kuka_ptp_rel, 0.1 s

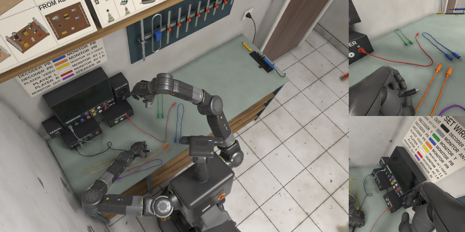R joints 149 0 -71 46 -83 99 -154, 501 58 527, 0 0 -100, 87 50 0, 8, tips 18 31 106, 18 64 108, 7 43 74, -10 40 66, -22 39 60. L joints 111 54 -122 118 -91 19 -147, 440 90 3, -29 -41 -87, -82 58 0, 8, tips 18 -31 106, 18 -64 107, 7 -44 74, -10 -40 66, -22 -39 60. Torso joints 137. Base. Camera -46 344 1604, 33 -30 -89, -58 -81 6

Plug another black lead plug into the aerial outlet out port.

R: GRIP(8.4)
L: PTP_REL {A1 -0.14, A2 -0.02, A3 0.00, A4 -0.09, A5 -0.04, A6 -0.07, A7 -0.07}
L: GRIP(8.1)
